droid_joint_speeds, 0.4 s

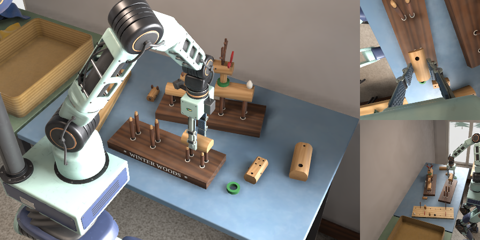R joints 78 28 54 129 -37 40 -87, 341 -189 135, 0 0 -100, 100 -1 0, 44. Torso joints 345. Base. Camera -602 -708 1208, 63 38 -68, 51 -86 -2

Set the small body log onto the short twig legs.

[0.00, 0.01, 0.00, 0.00, -0.02, 0.00, -0.02, 0.75, 0.000, 0.000, 0.000, 0.000]
